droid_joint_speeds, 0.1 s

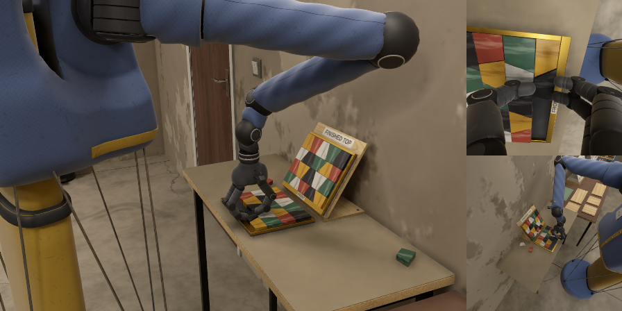R joints 82 41 -123 131 -63 -30 12, 437 -195 26, 0 1 -100, -95 31 0, 29, tips 0 -27 159, 15 25 160, -15 25 161. Torso joints 842. Base. Camera -412 -1162 669, 60 73 -33, 76 -64 -4

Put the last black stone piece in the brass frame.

[0.04, 0.01, 0.02, 0.05, -0.04, 0.03, 0.05, 0.80, 0.000, -0.020, -0.011, 0.000, 0.030, 0.000, 0.000, 0.030, 0.000, 0.000, 0.000, 0.000, 0.00]
